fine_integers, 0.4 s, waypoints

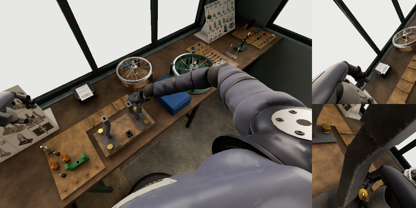R 553 -116 62, -1 -1 -100, 75 66 -1, 19, tips 12 29 124, 25 60 125, 6 65 125, -10 42 56, -22 41 51. L 501 238 380, 20 -6 -98, -94 25 -21, 33, tips 15 -23 124, 24 -71 126, 6 -71 126, -10 -40 66, -21 -39 60. Base. Head -27 57. Camera 113 -31 773, 49 -25 -84, -45 -89 0
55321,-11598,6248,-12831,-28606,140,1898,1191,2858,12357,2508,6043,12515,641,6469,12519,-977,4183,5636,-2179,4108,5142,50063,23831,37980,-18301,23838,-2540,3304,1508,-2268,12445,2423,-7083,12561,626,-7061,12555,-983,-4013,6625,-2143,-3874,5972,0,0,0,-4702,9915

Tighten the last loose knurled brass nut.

55440,-11748,6287,-12887,-28585,188,2955,1254,2277,12367,2538,6820,12530,638,7021,12516,-974,4075,5835,-2135,3990,5335,50078,23816,37975,-18300,23838,-2538,3302,1513,-2240,12446,2473,-7131,12558,651,-7064,12582,-987,-4018,6625,-2121,-3869,5979,1,0,0,-4679,9910
